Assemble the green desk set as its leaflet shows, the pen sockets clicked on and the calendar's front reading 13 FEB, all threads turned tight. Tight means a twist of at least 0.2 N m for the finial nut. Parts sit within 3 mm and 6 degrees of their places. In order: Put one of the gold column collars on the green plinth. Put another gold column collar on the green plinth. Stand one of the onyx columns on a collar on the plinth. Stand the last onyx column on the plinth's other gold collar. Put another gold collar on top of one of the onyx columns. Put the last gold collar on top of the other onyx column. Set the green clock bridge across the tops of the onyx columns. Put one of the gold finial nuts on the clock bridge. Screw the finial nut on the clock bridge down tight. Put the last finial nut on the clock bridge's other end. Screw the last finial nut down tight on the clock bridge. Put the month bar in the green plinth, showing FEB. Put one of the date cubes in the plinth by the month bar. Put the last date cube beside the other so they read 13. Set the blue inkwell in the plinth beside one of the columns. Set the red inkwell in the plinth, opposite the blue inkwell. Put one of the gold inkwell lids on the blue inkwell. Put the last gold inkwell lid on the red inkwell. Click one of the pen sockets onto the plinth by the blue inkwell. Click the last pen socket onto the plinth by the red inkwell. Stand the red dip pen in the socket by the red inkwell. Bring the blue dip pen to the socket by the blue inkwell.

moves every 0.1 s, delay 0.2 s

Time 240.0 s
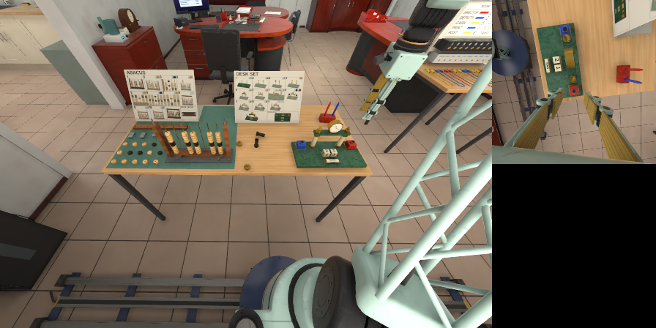C552 R633610413501600501531499595056e590464321

R446514504499510501500
R446516503499510501500
R447516503500510502500
R447516503500510502500
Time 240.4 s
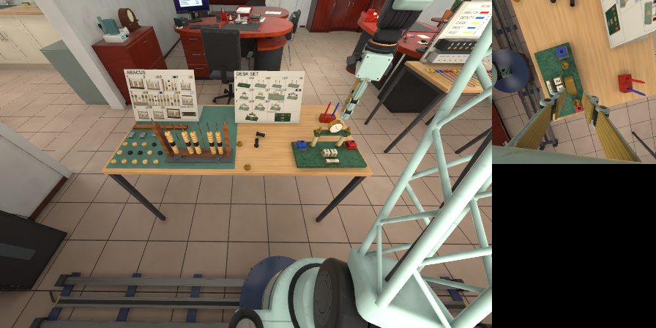C552 R611615414502600500545500589032e579462323

R447516503500510502500
R446517504500511502500
R447516503500511502500
R447516504501510502500
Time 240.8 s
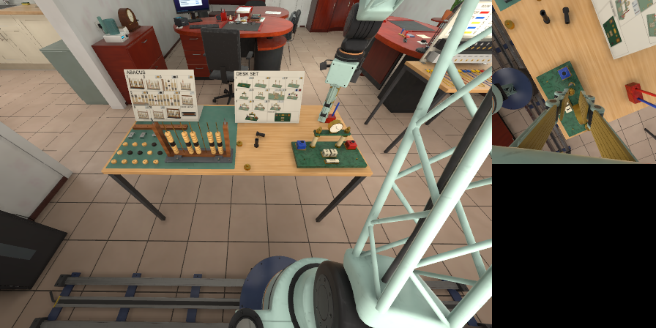C552 R588622416502600499559500581029e569463326

R447516503501510502500
R446517503500510502500
R447517504500510502500
R447516504500510502500
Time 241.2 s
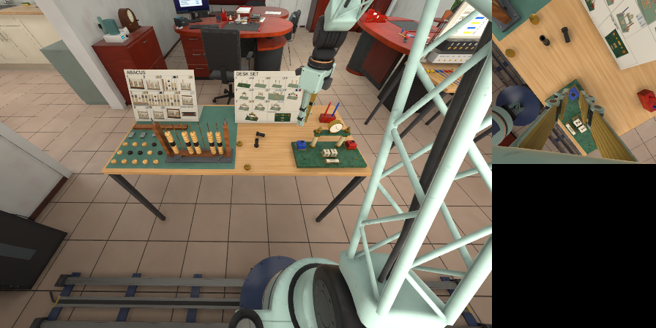C552 R565629417502600500571499571029e559465330

R447516503501510502500
R446516504501510502500
R447516503500510502500
R447517504500510502500
